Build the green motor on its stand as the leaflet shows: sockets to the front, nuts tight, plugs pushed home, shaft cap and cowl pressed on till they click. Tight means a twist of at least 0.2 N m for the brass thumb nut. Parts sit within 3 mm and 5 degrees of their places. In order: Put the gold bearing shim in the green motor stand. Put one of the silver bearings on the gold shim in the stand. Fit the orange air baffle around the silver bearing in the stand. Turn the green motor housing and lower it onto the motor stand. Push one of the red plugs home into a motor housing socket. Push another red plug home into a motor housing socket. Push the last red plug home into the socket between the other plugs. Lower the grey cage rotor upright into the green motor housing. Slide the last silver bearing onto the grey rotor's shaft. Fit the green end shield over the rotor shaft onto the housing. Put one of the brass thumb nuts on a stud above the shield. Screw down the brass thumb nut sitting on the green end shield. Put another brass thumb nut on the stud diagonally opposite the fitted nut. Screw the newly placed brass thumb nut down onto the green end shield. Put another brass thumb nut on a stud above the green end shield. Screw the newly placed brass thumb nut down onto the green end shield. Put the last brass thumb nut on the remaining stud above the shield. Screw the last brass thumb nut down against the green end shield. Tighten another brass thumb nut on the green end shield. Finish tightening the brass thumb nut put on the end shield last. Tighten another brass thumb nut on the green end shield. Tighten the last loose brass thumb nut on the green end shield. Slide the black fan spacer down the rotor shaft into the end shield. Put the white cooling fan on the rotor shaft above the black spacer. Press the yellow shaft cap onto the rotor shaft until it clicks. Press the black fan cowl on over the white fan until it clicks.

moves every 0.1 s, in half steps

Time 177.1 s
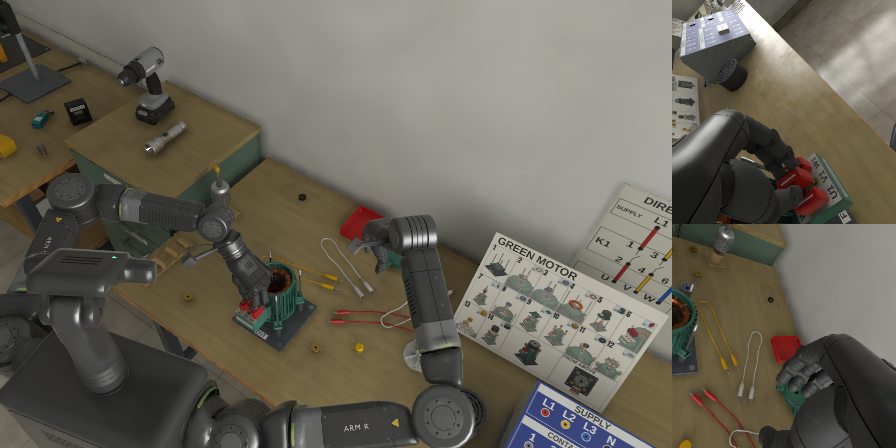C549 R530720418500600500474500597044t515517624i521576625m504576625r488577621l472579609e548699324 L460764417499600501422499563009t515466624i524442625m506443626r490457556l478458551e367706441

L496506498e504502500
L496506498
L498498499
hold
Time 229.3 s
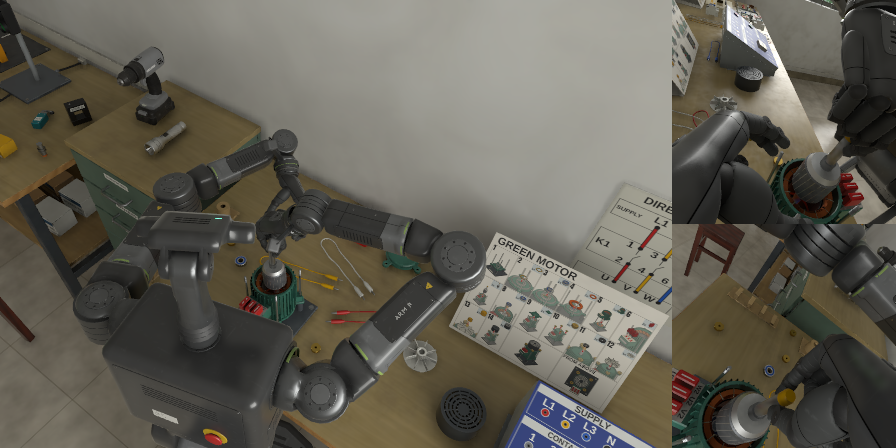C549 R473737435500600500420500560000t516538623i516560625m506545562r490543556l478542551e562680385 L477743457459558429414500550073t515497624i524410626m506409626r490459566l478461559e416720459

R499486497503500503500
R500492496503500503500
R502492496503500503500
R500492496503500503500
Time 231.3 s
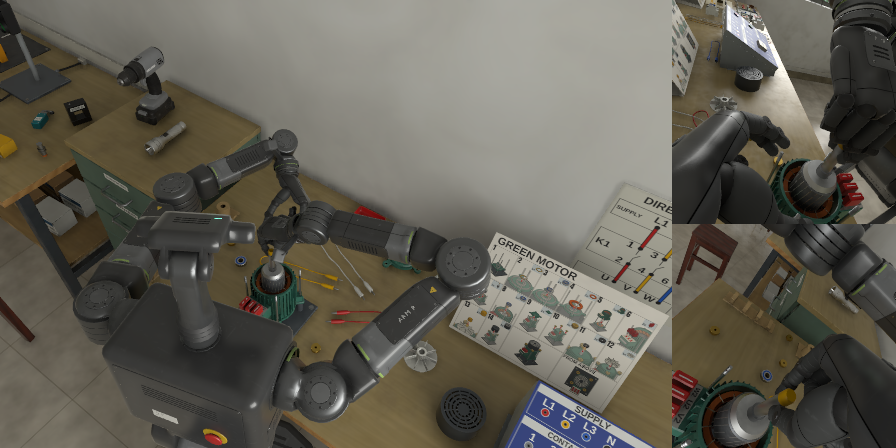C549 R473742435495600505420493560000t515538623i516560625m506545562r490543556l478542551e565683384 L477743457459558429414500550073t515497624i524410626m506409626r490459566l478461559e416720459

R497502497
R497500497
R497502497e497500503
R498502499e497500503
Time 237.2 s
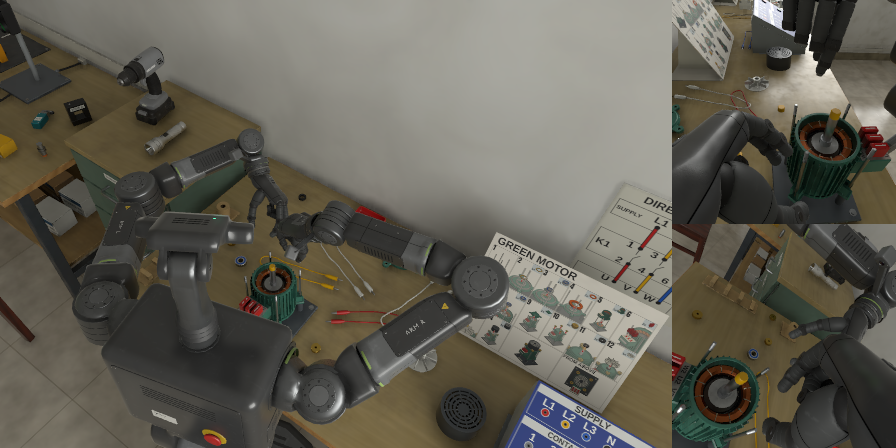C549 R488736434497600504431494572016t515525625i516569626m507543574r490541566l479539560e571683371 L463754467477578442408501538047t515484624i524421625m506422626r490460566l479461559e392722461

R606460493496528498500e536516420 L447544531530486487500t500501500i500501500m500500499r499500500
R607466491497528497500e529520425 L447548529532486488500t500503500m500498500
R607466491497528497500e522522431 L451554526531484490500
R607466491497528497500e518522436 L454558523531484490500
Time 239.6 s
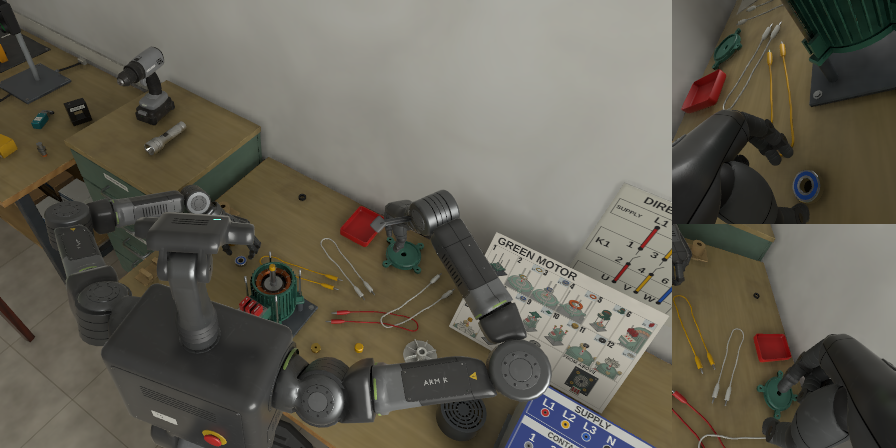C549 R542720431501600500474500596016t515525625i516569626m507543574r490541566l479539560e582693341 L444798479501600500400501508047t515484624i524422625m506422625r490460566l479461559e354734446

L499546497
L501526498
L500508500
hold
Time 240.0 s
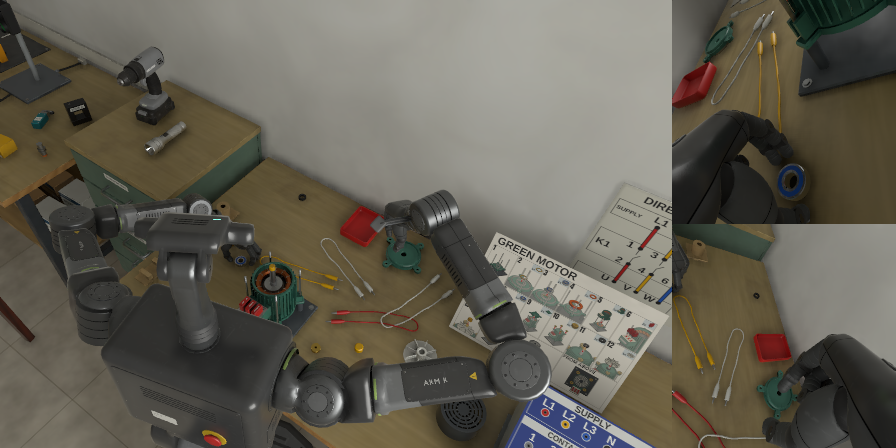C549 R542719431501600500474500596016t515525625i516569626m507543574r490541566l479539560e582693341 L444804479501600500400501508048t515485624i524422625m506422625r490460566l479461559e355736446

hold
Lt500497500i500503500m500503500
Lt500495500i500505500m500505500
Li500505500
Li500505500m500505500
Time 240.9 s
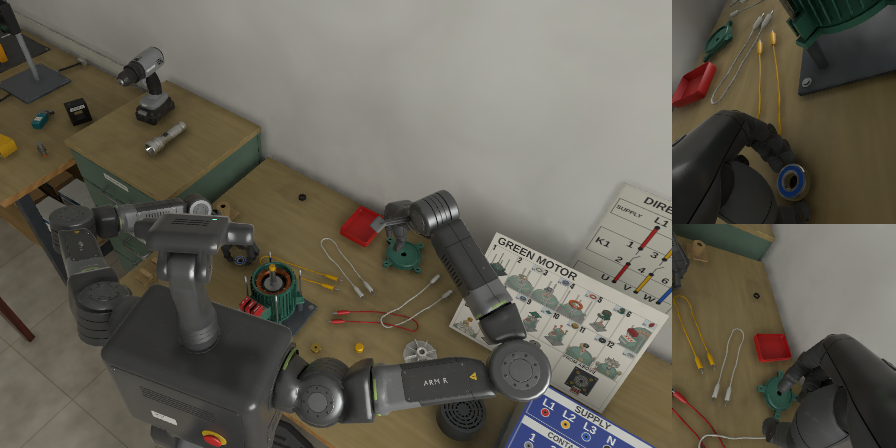C549 R542720431501600500474500596016t515525625i516569626m507543574r490541566l479539560e582693341 L444804479501600500400501508037t515484624i524432626m506432625r490460566l479461559e355736446

Li500505500m500505500
L498504499i500506500m500505500
Lt500499500i500506500m500505500
Li500506500m500505500
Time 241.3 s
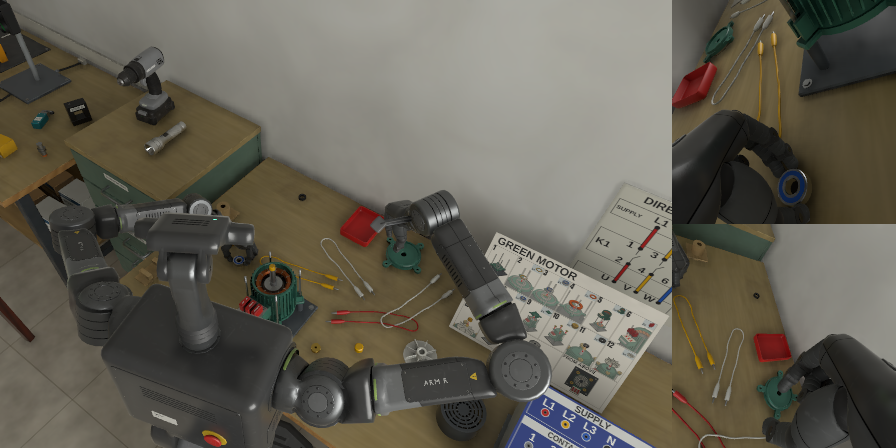C549 R542720431501600500474500596016t515525625i516569626m507543574r490541566l479539560e582693341 L444804479501600500400501508032t515485624i524438626m506438625r490460566l479461559e355737446

Li500501500m500505500
Lt500497500i500502499m500501500
Lt500491500i499504499m500501499
Lt500489499i499505498m500502498r500500497l500500497
Lm500503498
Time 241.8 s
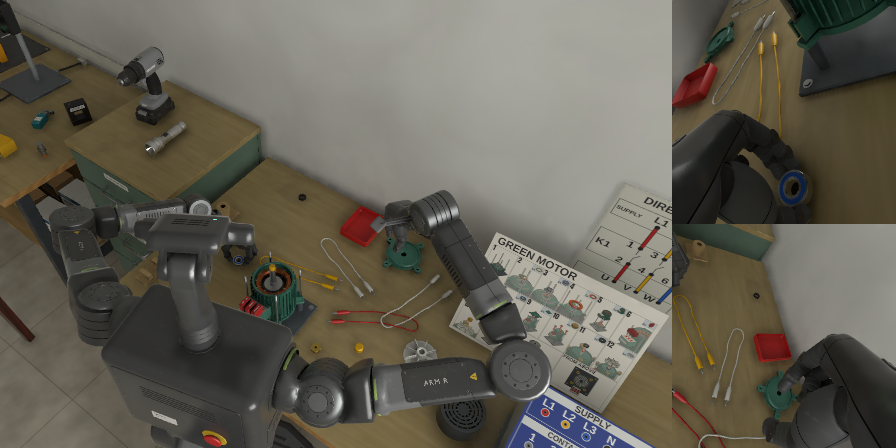C549 R542719431501600500474500596016t515525625i516569626m507543574r490541566l479539560e582693341 L444804479502600500400502508029t515484625i524440626m506440625r490460565l479461559e355737446

Lt500489499i499506499m500505499
Lr500500497l501499498
Ll501499498
Lm500504498r500500497l501499498
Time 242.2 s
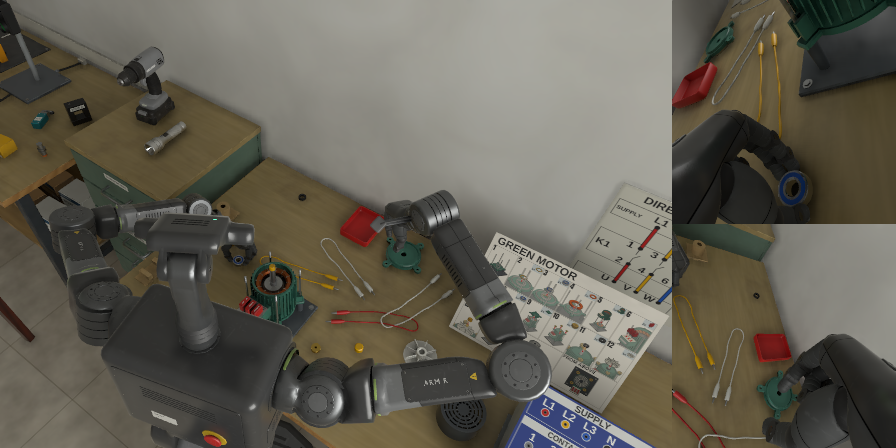C549 R542720431501600500474500596016t515525625i516569626m507543574r490541566l479539560e582693341 L444804479502600500400502508028t515484625i524441626m506441626r490460561l479460555e355737446

L500498500r500499497l500500498
hold
Ll500499498
L498500499
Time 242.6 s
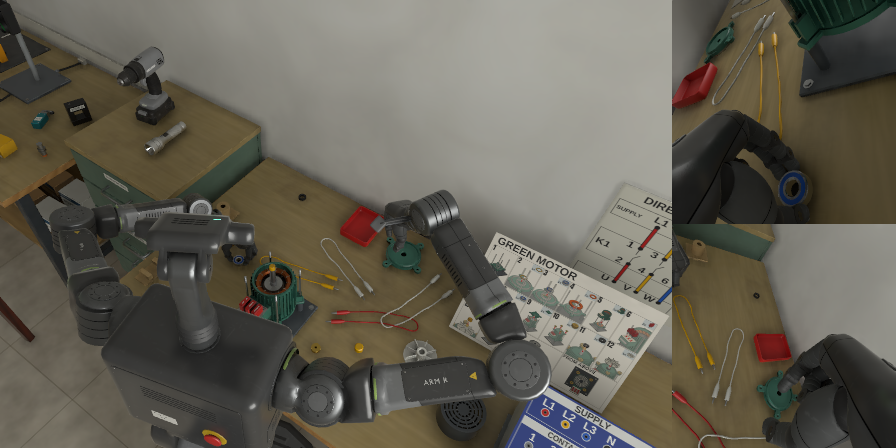C549 R542720431501600500474501596016t515525625i516569626m507543574r490541566l479539560e582693341 L445804479502600500400502508028t515484625i524441626m506441625r490460558l478459553e355737446

Lr500499499
Lt501493499i500503499m500503499
Lt500498500i500501500m500501500
Lt500501500i500499500m500499500r500501501l500501501
Lt500502500i499498500m500499500
Lt500502500i500498500m500498500
Lt500503500i500497500m500497500
Lt500506499i500491499m500491499r500500502l500500501
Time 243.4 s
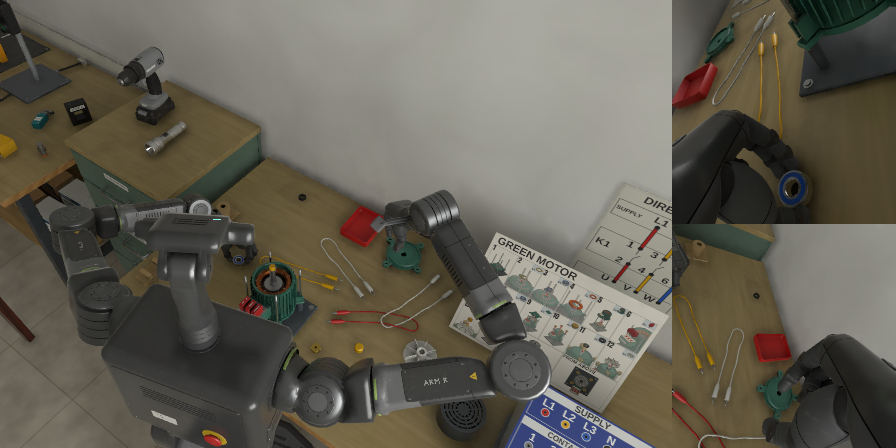C549 R542720431501600500474500596016t515525625i516569626m507543574r490541566l479539560e582693341 L444804479502600500400502508033t515486625i524439626m506438626r490460559l478459553e355737446

Lt501510499i501479498m500484499r500500503l501501504
Li500482499r500500504
Li500491500r500500504l501501504
Lt500502500i499500500r500499503
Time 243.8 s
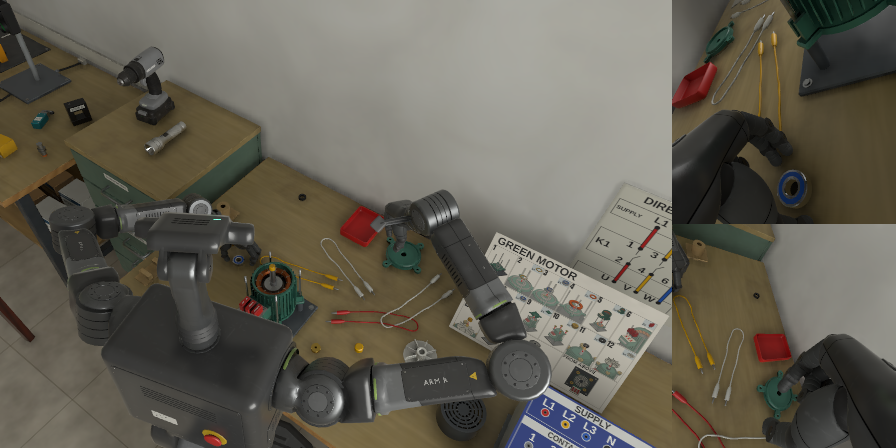C549 R542720431501600500474500596016t515525625i516569626m507543574r490541566l479539560e582693341 L444804479502600500400502508059t515495624i524419625m506423625r490460563l479461557e355737446

Lr500500502l500500502
Lt500499500i500502500r500500502
Ll500500501
Lt500497500
hold
Lt500497501
Lt499497501
L498494499
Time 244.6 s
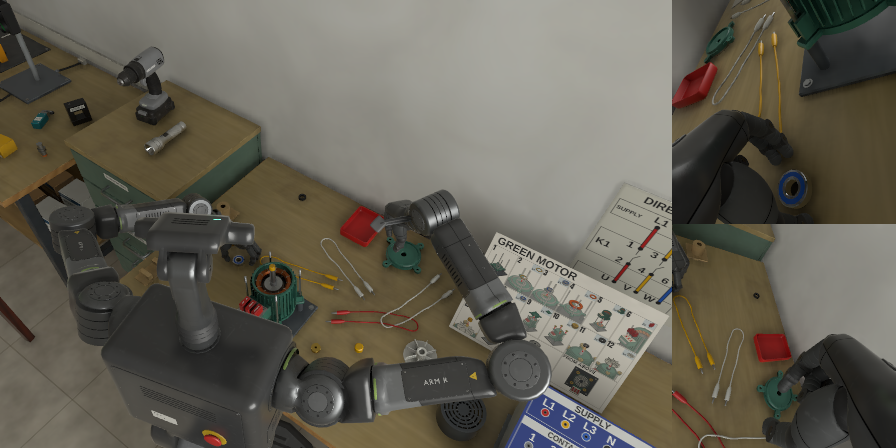C549 R542720431501600500474500596016t515525625i516569626m507543574r490541566l479539560e582693341 L444804479502600500400502508056t515493624i524422625m506422625r490460566l479461559e355737446

L498482499t499497500
L499466497
L499454497t500498500
L499452497t500498500
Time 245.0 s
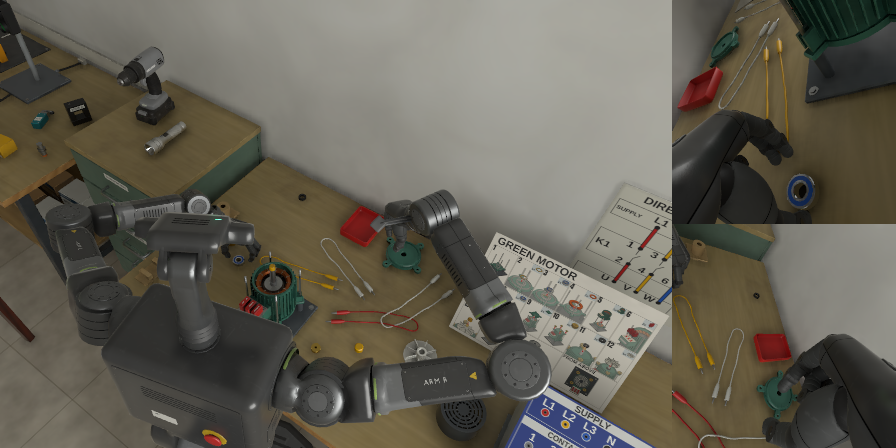C549 R542720431501600500474501596016t515525625i516569626m507543574r490541566l479539560e582693341 L444798479502600500400502508053t515490625i524422625m506422625r490460566l479461559e354735446

L498464499t500497500
Lt500496500
Lt500496500
hold
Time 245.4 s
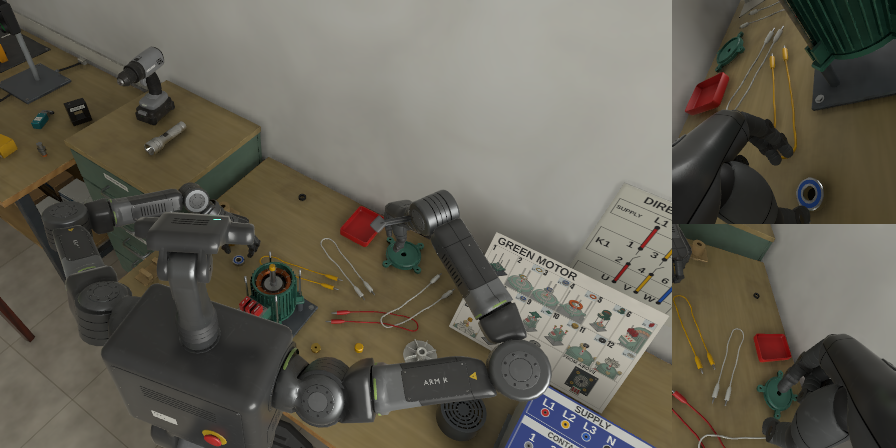C549 R542720431501600500474501596016t515525625i516569626m507543574r490541566l479539560e582693341 L444794479502600500400502508048t515485625i524422625m506422625r490460566l479461559e353733446

Lt500498500
hold
L497510501
L490532502
L488546501501500503500
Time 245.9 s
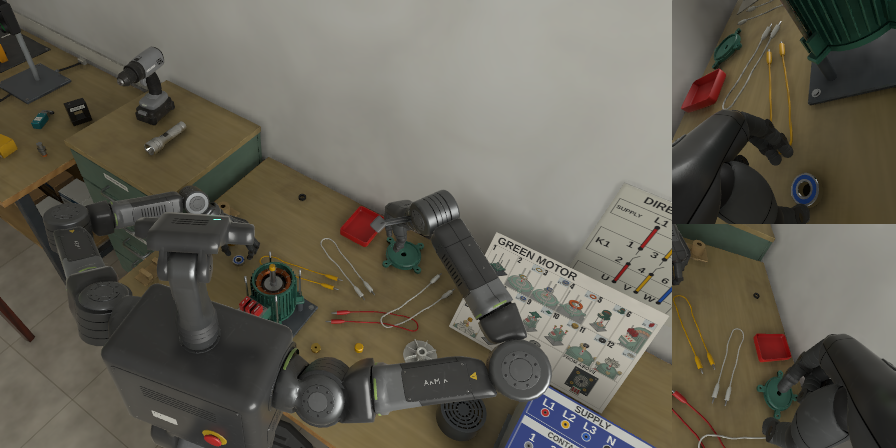C549 R542720431501600500474500596016t515525625i516569626m507543574r490541566l479539560e582693341 L443798479502600500400502508047t515485625i524422625m506422625r490460566l479461559e354734446

L493548501
L498536499500500500500
hold
hold
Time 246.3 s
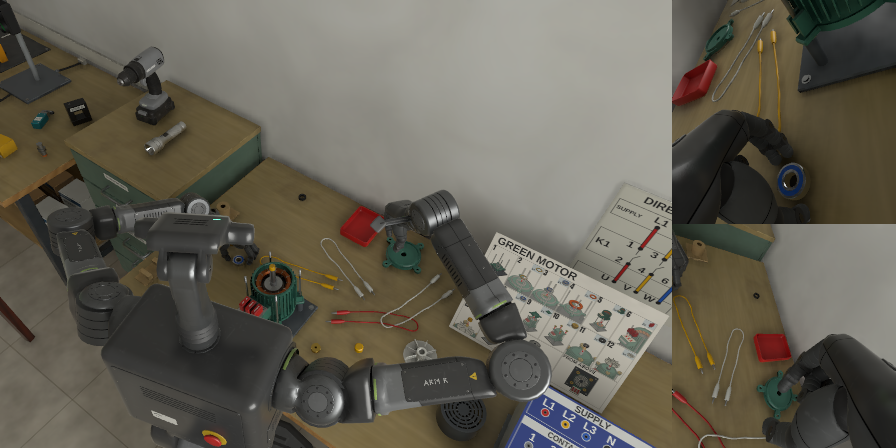C549 R542719431501600500474500596016t515525625i516569626m507543574r490541566l479539560e582693341 L443804479501600500400501508048t515485625i524422625m506422625r490460566l479461559e354737445

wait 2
Lt500495500i500505500m500505500
hold
Li500505500
Lt500495500i500505500m500504500
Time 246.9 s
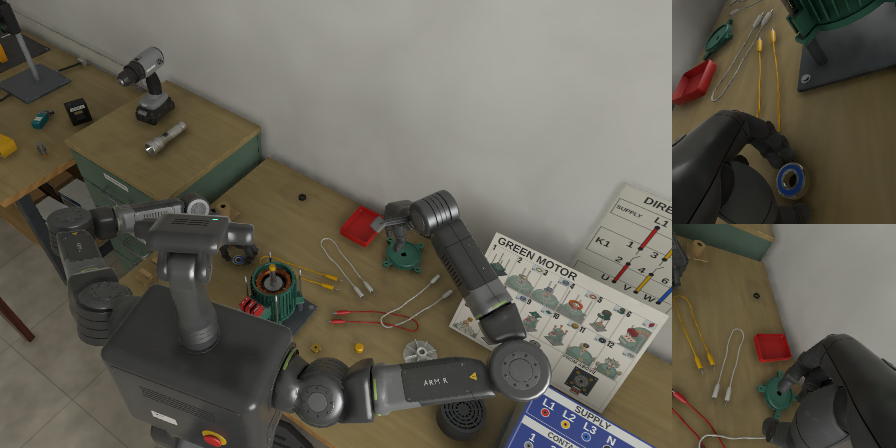C549 R542720431501600500474500596016t515525625i516569626m507543574r490541566l479539560e582693341 L442804479501600500400501508042t515484625i524427625m506427625r490460566l479461559e354737445

L501504498t500495500i500505500m500504500
Lt500494499i500505500m500504500
Li500505500m500504500
Lt500493499i500505500m500504500
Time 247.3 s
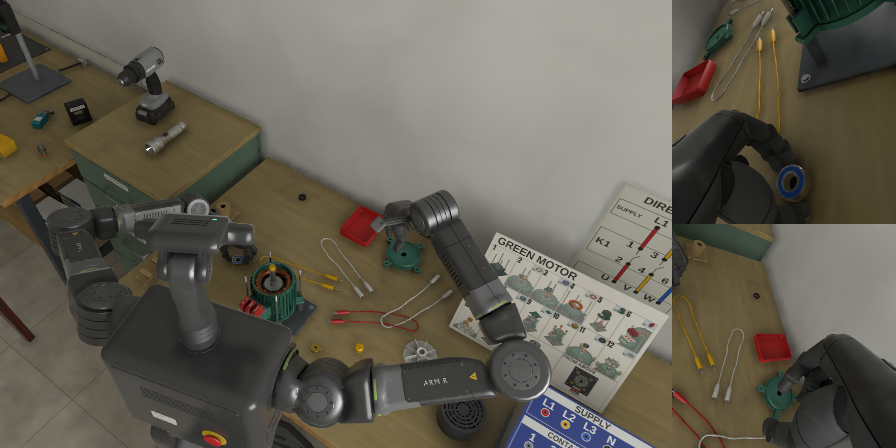C549 R542720431501600500474500596016t515525625i516569626m507543574r490541566l479539560e582693341 L442804479500600500400500508035t515482624i524433625m506431625r490460566l479461559e355737446

Li500505500m500504500
Lt500500501i500503500m500504500
Li500500499m500504500
Lm500505500
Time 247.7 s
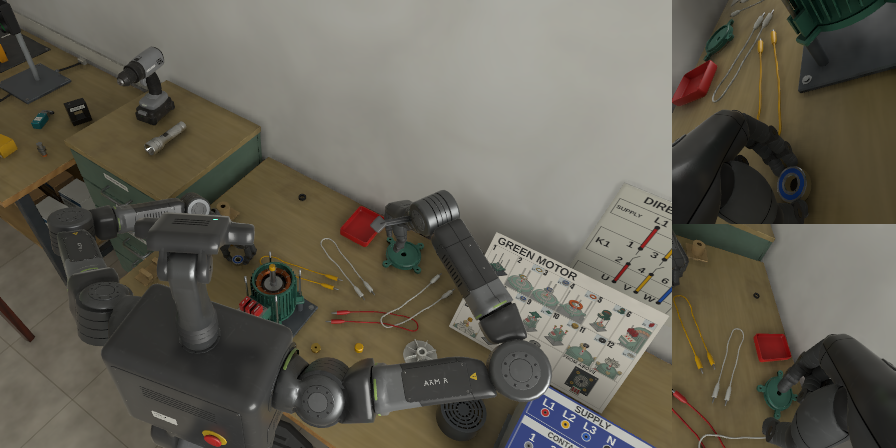C549 R542720431501600500474500596016t515525625i516569626m507543574r490541566l479539560e582693341 L443804479501600500400501508030t515481625i524435625m506436625r490460566l479461559e355737446

Lt500495499i499503499m500501499
Lt500491498i499506499m500502498r500500498l500500498
Lr500500497
Li500504500l501500497
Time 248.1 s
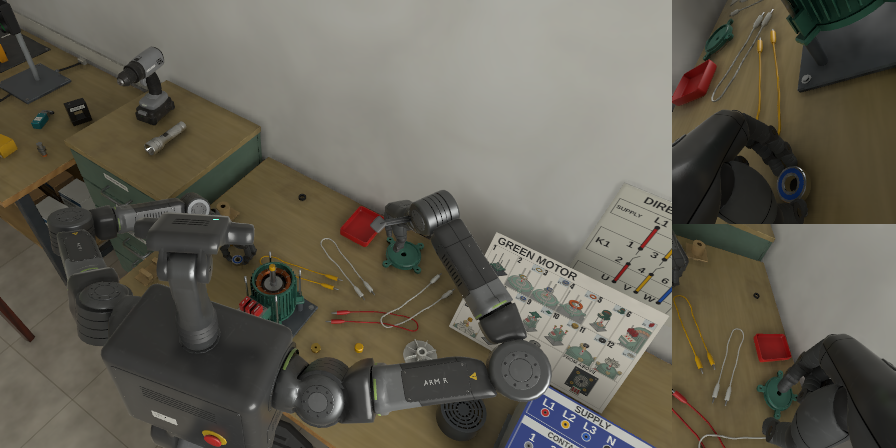C549 R542719431501600500474500596016t515525625i516569626m507543574r490541566l479539560e582693341 L443804479501600500400501508029t515480624i524436625m507436625r490460563l479461557e355737446

Lr500500497
Lr500500497l501499498
Li499504499l500500498
L499488497r500500497l500500498e497488501
L499460497
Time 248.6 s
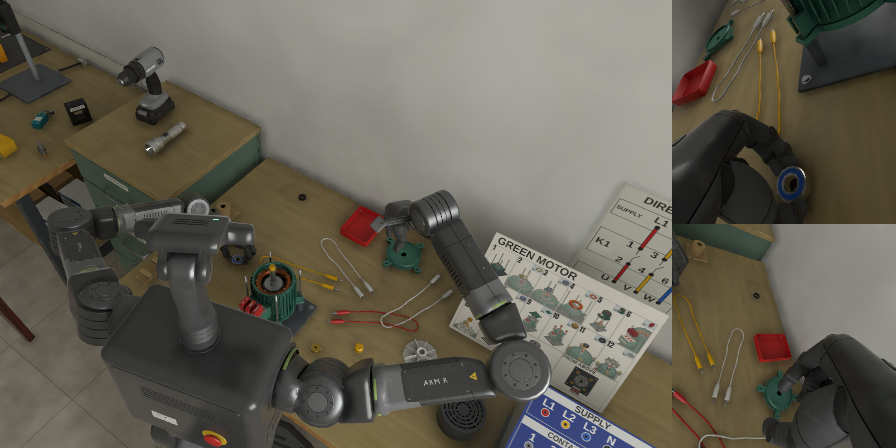C549 R542720431501600500474500596016t515525625i516569626m507543574r490541566l479539560e582693341 L443804479501600500400501508029t515480624i524436626m507436625r490460560l479460555e354737446

L500424500t501492499r500499498l500499498
L499400497
L503386493
L510386483t502492499m500503500r499499499l500499499e492454503
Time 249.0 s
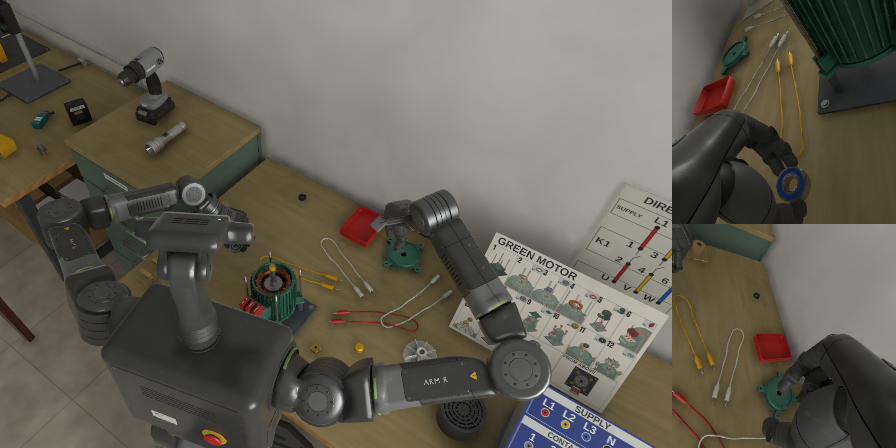C549 R542720431501600500474501596016t515525625i516569626m507543574r490541566l479539560e582693341 L443785479501600500400501508029t515480624i524436626m507436625r490459558l479460553e352730446

L517390473e498454505
L524394462e502460505
L531402450e509464509
L541412439e518466513
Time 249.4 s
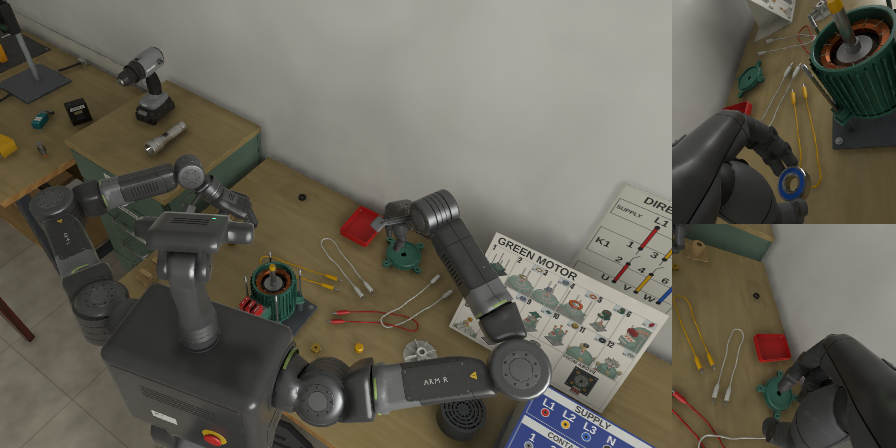C549 R542719431501600500474500596016t515525625i516569626m507543574r490541566l479539560e582693341 L448763472501600500400501508029t516480624i524436626m507436625r490459558l478459552e352721447

L547422429e521470516
L553430423e527466519
L553442417
L557446414
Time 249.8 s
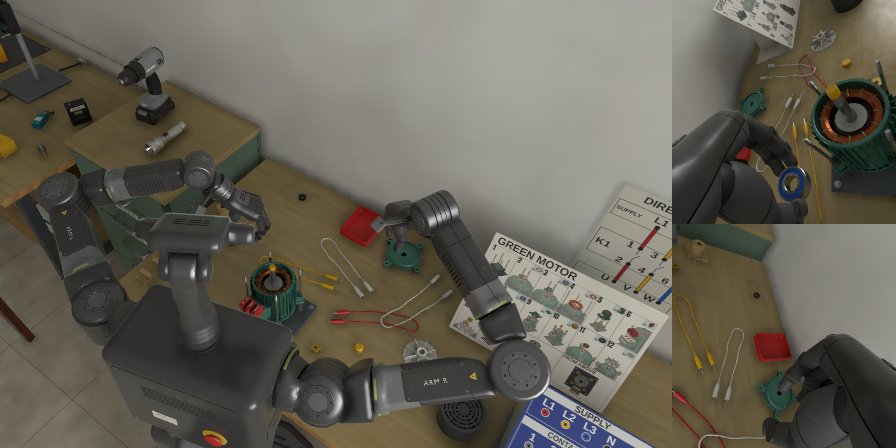C549 R542720431501600500474501596016t515525625i516569626m507543574r490541566l479539560e582694341 L458749456501600500400501508029t516480624i524436626m507436625r490459558l478459552e358714451

L557456412
L560464411
L551482422499500497500
L536510446
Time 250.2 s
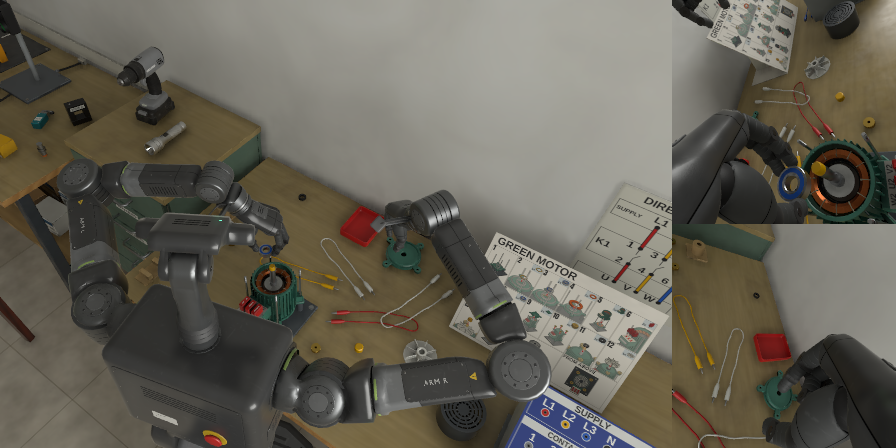C549 R542720431501600500474500596016t515525625i516569626m507543574r490541566l479539560e582694341 L471742439501600500400501508029t516480624i524436626m507436625r490459558l478459552e370708456

L518522469e524498506
hold
hold
L496500500
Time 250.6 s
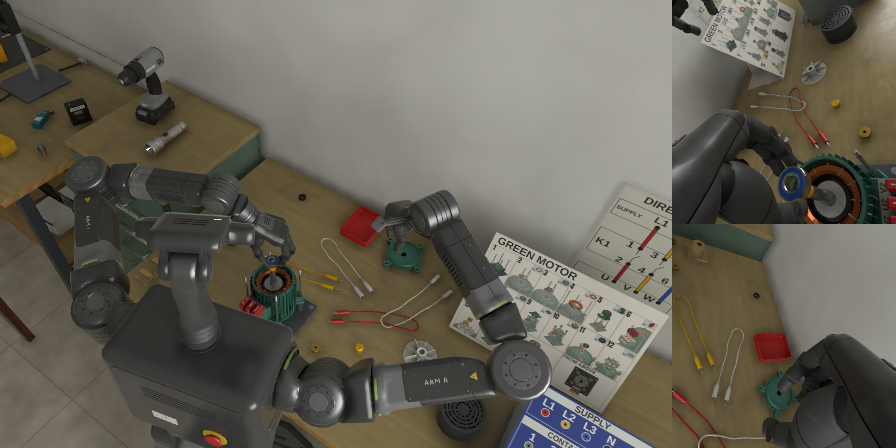C549 R542720431501600500474500596016t515525625i516569626m507543574r490541566l479539560e582693341 L473745435502600500400502508029t516480624i524436626m507436625r490459558l478459552e373707456

hold
L498500499t500492499i499505498r500499499
L497504501
L497508501
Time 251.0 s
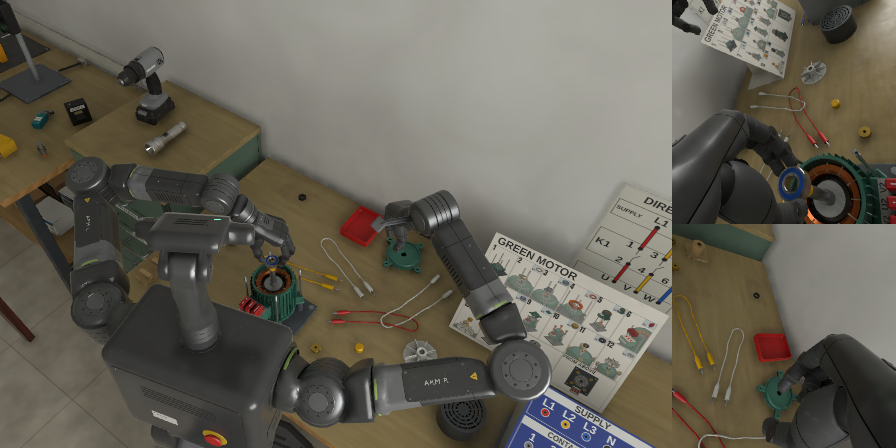C549 R542720431501600500474500596016t515525625i516569626m507543574r490541566l479539560e582694341 L473746435502600500400502508029t515480624i524436625m507436625r490458557l478459552e373708456

L497510501
L498510499
L498510499
L498510499
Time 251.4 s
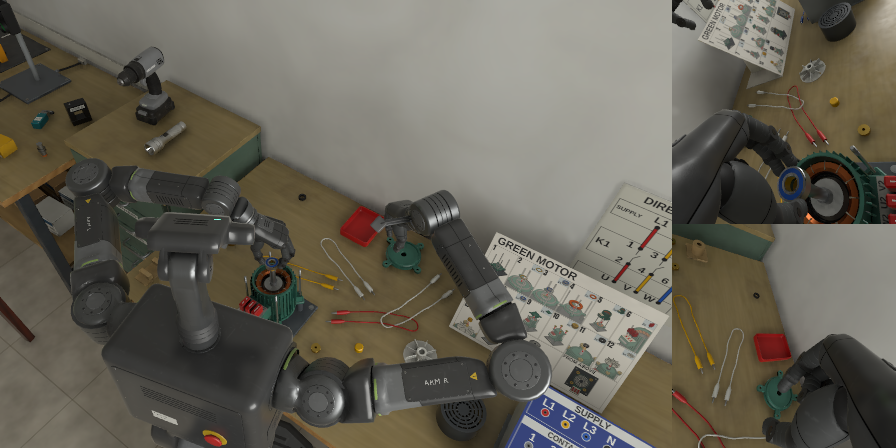C549 R542720431501600500474500596016t515525625i516569626m507543574r490541566l479539560e582694341 L473748435502600500400502508029t515480624i523436625m507436625r490458557l478459552e373709457

L498510499
L498510499
L496510498
L496508498
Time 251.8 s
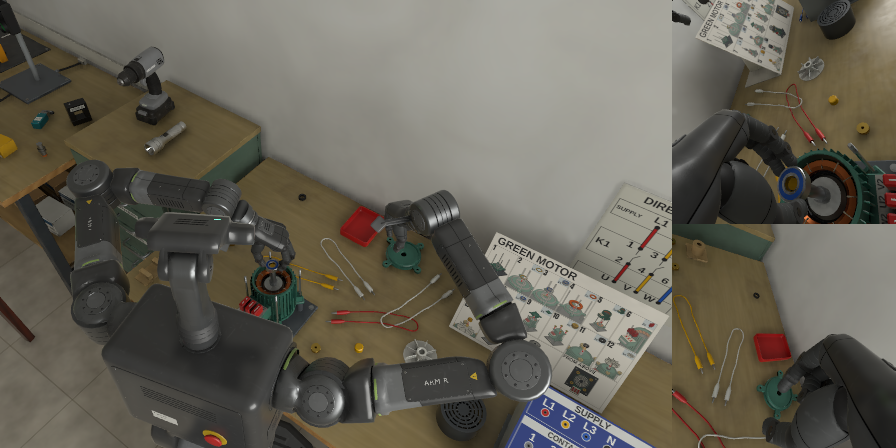C549 R542720431501600500474500596016t515525625i516569626m507543574r490541566l479539560e582694341 L473751435502600500400502508029t515480624i523436625m507436625r490458557l478459552e373710457

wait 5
L497498501
hold
hold
hold
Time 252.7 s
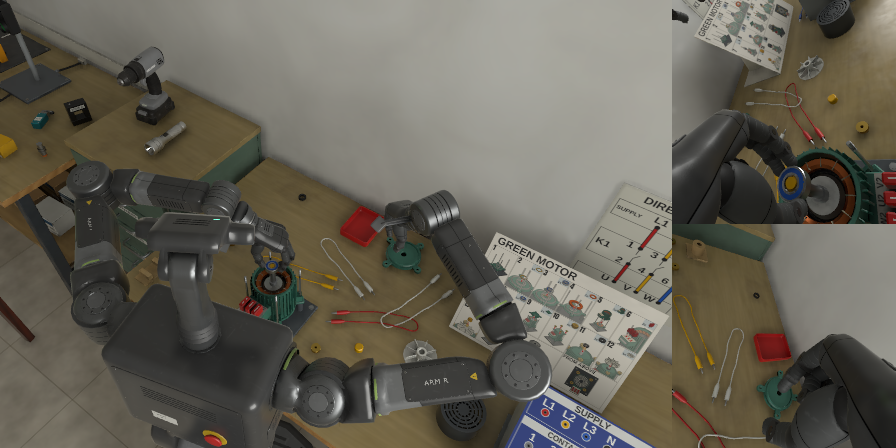C549 R542720431501600500474500596016t515525625i516569626m507543574r490541566l479539560e582694341 L473751435502600500400502508029t515480624i523436625m507436625r490458557l478459552e373711457

L496516498
L496536498
L496546498
L497544501
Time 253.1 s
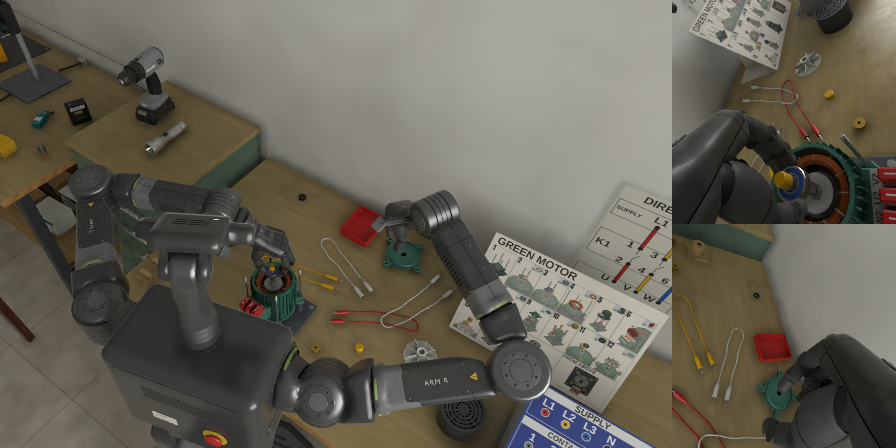C549 R542720431501600500474500596016t515525625i516569626m507543574r490541566l479539560e582694341 L473757435502600499400502508029t515480624i524436625m507436625r490458557l478459552e372714457

L497538501
L498530499
L496516498
hold
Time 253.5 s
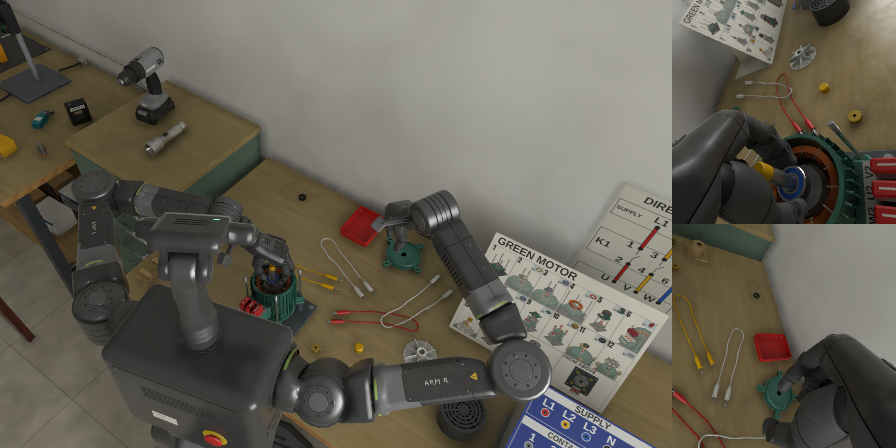C549 R542720431501600500474500596016t515525625i516569626m507543574r490541566l479539560e582694341 L473764435502600499400502508029t515479624i524436625m507436625r490458557l478459552e372718457

hold
L498498499
Lt500494499i500504499m499502499
Lt500498500i500501500m500501500
Lt500501500i500499500m500499500
Lt500501500i500499500
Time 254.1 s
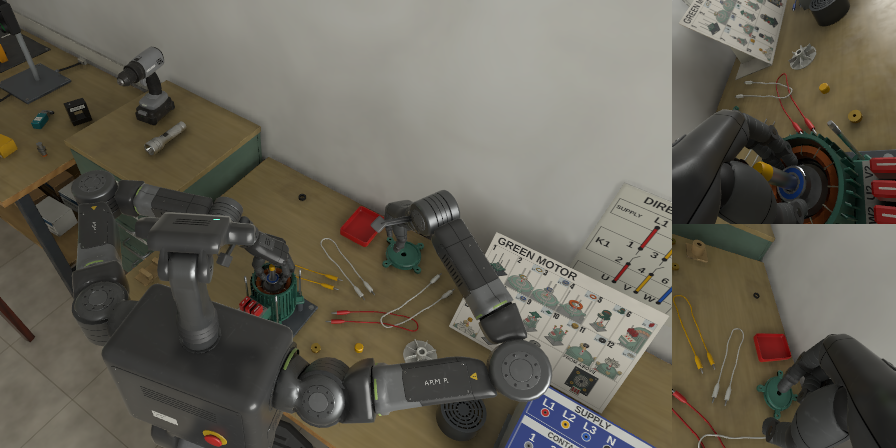C549 R542720431501600500474500596016t515525625i516569626m507543574r490541566l479539560e582694341 L473764435502600500400502508030t515480625i524435625m506435626r490458557l478459552e372718457

Lt500502500i500498500m500498500
Lt500503500i500498500m500497500
Lt500505500i500493500m500493500r500501501l500501501
Lt500503500i500492500m500491500r500500502l500501504
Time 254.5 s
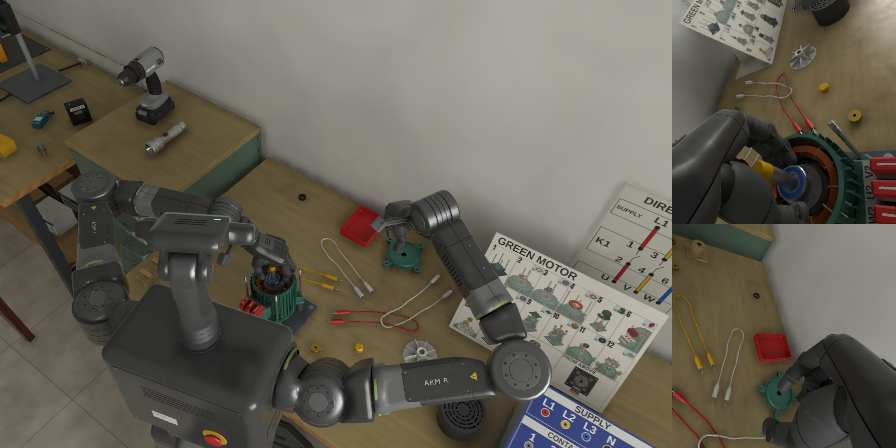C549 R542720431501600500474500596016t515525625i516569626m507543574r490541566l479539560e582694341 L473764435502600500400502508037t515483624i524431625m506431626r490458557l478459552e372718457

Lt500499500r500501506
hold
Lr500500504l500500502
Lr500500502
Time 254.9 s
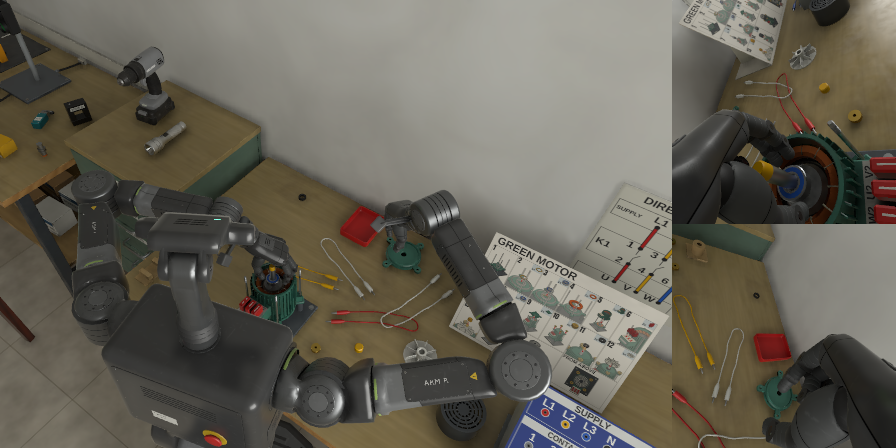C549 R542720431501600500474500596016t515525625i516569626m507543574r490541566l479539560e582694341 L473764435502600500400502508043t515483624i524425625m506424626r490459563l478460557e372718457

Lt500499500r500500502l500500502
hold
Lr500500502l501500501
Lr500501501
Rt500493501i499510500m499501505r500500501 Lr500501501l501501501
Rt499473500i500531497m498511522r499501515l500499505
Rt500453492i503548489m497546540r497524541l499506529
